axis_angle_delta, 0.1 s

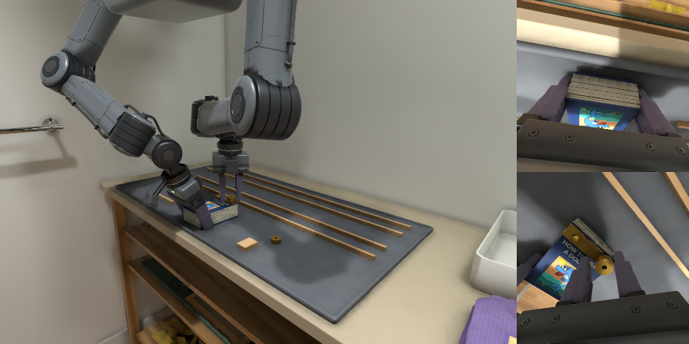R 140 -14 67, 0 0 -100, 82 -57 0, 33. L 44 11 23, 39 -1 -92, 2 100 0, 84. Base. Camera -378 -634 372, 68 68 -28, 71 -71 1

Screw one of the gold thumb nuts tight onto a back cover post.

right position: 0.0 -0.1 0.0; rotation: 0.00 0.00 1.00 26.3; gripper: 3.2
left position: 0.0 0.0 0.0; rotation: 0.47 0.33 0.82 0.1; gripper: 7.1
base: 0.0 0.0 0.0
